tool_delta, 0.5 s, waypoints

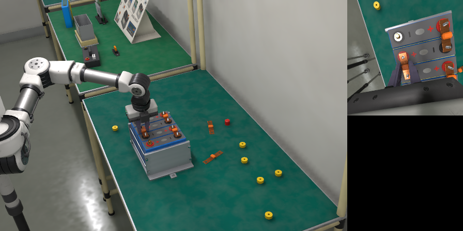R -203 1013 1400, -8 98 19, 94 0 35, 20. Base. Camera 1160, -5 57 82, 100 8 0

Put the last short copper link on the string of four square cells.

R500500502501499500511
